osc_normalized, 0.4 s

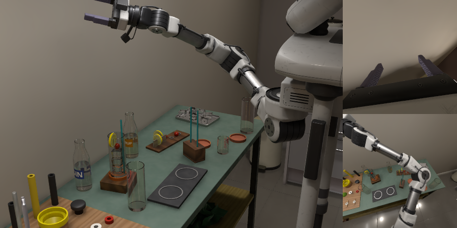R 839 182 1493, 76 59 25, -44 77 -47, 96. Base. Camera -40 1275 1701, 44 -81 -39, -88 -47 -1

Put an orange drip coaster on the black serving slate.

[-0.064, -0.180, -0.111, -0.546, -0.553, 0.055, -0.75, 0.000, 0.000, 0.000]
